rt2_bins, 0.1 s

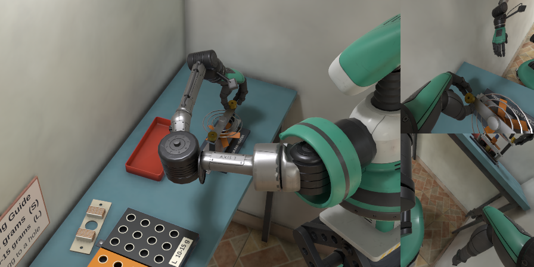R 262 -200 693, 0 0 -100, 71 71 0, 96, tips 15 -12 123, 21 106 124, 4 106 125, -12 107 122, -28 104 102. L 507 83 919, 0 1 -100, -9 100 1, 26, tips 14 -26 124, 24 -67 125, 6 -67 125, -10 -40 63, -22 -40 56. Base. Camera -554 938 2123, 59 -41 -70, -57 -82 0

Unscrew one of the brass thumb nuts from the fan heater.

0 128 128 128 128 128 128 0 128 128 128 128 128 128 128 128 128 128 128 128 128 128 128 129 128 128 127 129 88 186 129 128 128 128 128 128 128 128 128 128 128 129 128 128 129 128 128 128
